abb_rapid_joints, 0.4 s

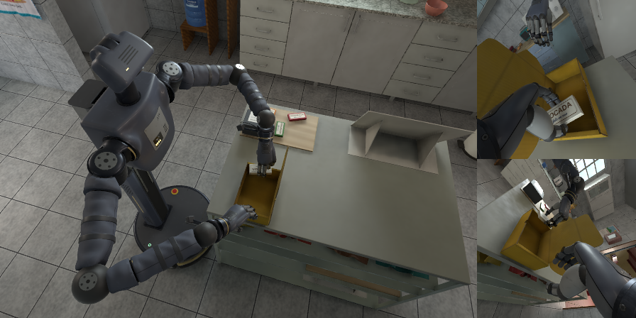R joints 75 71 -85 117 98 -30 -46, 504 -187 1034, 40 14 -90, 20 95 24, 39, tips 15 20 124, 21 74 125, 4 74 125, -13 75 121, -27 77 109. L joints 64 44 -71 104 85 -57 -20, 507 84 985, 2 -4 -100, -29 95 -4, 40, tips 15 -17 124, 24 -72 126, 7 -73 125, -10 -43 56, -22 -42 50. Torso joints 759. Base. Camera 586 -565 2002, -15 54 -83, 96 28 1
T_ROB_R: MoveAbsJ [74.7,70.8,-85.3,117.5,97.6,-30.5,-45.9], vmax, fine, tool0;
T_ROB_R: g_MoveTo 39.3;
T_ROB_R: Set_thumb [14.9,19.6,124.2];
T_ROB_R: Set_index [21.2,73.8,125.2];
T_ROB_R: Set_middle [3.5,74.0,124.9];
T_ROB_R: Set_ring [-12.7,74.7,121.5];
T_ROB_R: Set_little [-27.3,76.7,109.3];
T_ROB_L: MoveAbsJ [63.9,44.2,-70.7,104.0,84.6,-57.0,-20.2], vmax, fine, tool0;
T_ROB_L: g_MoveTo 40.3;
T_ROB_L: Set_thumb [15.2,-17.1,124.5];
T_ROB_L: Set_index [24.2,-72.2,125.6];
T_ROB_L: Set_middle [6.6,-72.7,125.4];
T_ROB_L: Set_ring [-10.1,-43.3,55.6];
T_ROB_L: Set_little [-22.1,-41.9,50.5];
Set_torso [759.1];
Set_base [0.0,0.0,0.0];

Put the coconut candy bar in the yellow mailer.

T_ROB_R: MoveAbsJ [74.7,70.8,-85.3,117.5,97.6,-30.4,-45.9], vmax, fine, tool0;
T_ROB_R: g_MoveTo 39.6;
T_ROB_R: Set_thumb [14.9,20.2,124.3];
T_ROB_R: Set_index [21.2,73.7,125.3];
T_ROB_R: Set_middle [3.6,74.1,124.9];
T_ROB_R: Set_ring [-12.6,73.9,121.4];
T_ROB_R: Set_little [-27.3,76.8,109.3];
T_ROB_L: MoveAbsJ [67.5,29.2,-73.1,92.5,89.0,-63.0,-31.2], vmax, fine, tool0;
T_ROB_L: g_MoveTo 25.8;
T_ROB_L: Set_thumb [16.0,-29.6,122.6];
T_ROB_L: Set_index [23.5,-65.4,124.4];
T_ROB_L: Set_middle [6.3,-67.0,124.0];
T_ROB_L: Set_ring [-10.2,-43.5,55.5];
T_ROB_L: Set_little [-21.7,-41.9,50.4];
